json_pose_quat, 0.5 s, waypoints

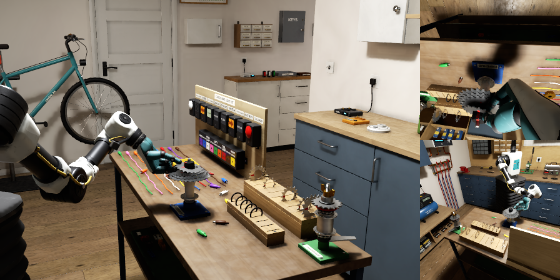R 548 -398 156, -1 -100 -6, 17 6 -98, 0, tips 15 37 124, 16 54 125, 6 45 63, -10 43 56, -22 42 51. Base. Camera -719 -766 581, 95 20 -25, 20 -98 1
{"arm": {"position": [0.548, -0.398, 0.156], "rotation": [0.057, 0.066, 0.725, -0.683], "gripper": 0.000, "thumb": [0.015, 0.037, 0.124], "index": [0.016, 0.054, 0.125], "middle": [0.006, 0.045, 0.063], "ring": [-0.010, 0.043, 0.056], "little": [-0.022, 0.042, 0.051]}, "base": [0.000, 0.000, 0.000]}

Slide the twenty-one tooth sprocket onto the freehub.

{"arm": {"position": [0.551, -0.369, 0.149], "rotation": [0.062, 0.078, 0.727, -0.680], "gripper": 0.020, "thumb": [0.015, 0.020, 0.124], "index": [0.015, 0.078, 0.124], "middle": [0.006, 0.046, 0.067], "ring": [-0.010, 0.040, 0.059], "little": [-0.022, 0.041, 0.052]}}
